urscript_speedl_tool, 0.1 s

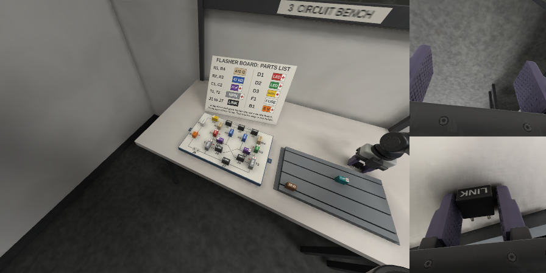R 684 557 275, 0 100 0, 75 0 -67, 42. L -564 289 66, 0 100 0, 43 0 90, 94. Base. Head -25 52. Camera 552, 0 79 62, 100 0 0

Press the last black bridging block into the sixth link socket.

speedl(in_tool([0.000, 0.000, 0.000, 0.00, 0.00, 0.00]), a=5) # right
rq_move(141) # right
speedl(in_tool([0.000, 0.000, 0.000, 0.00, 0.00, 0.00]), a=5) # left
rq_move(0) # left
set_base([0.000, 0.000, 0.00])
set_head([0.00, 0.00])
